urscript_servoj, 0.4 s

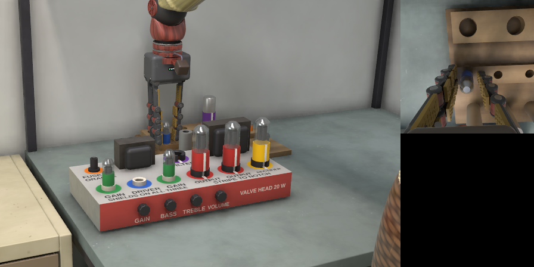R joints -8 67 12 40 0 61 8, 845 115 48, 0 0 -100, 0 -100 0, 34. Torso joints 294. Base. Camera -405 690 505, 84 -44 -32, -46 -89 3
servoj([-0.1378, 1.1703, 0.2079, 0.6936, 0.0059, 1.0656, 0.1320])
rq_move(190)
set_torso([0.294])
set_base([0.000, 0.000, 0.0000])

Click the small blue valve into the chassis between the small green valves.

servoj([-0.1387, 1.1757, 0.2056, 0.6896, 0.0049, 1.0683, 0.1333])
rq_move(236)
set_base([0.000, 0.000, 0.0001])
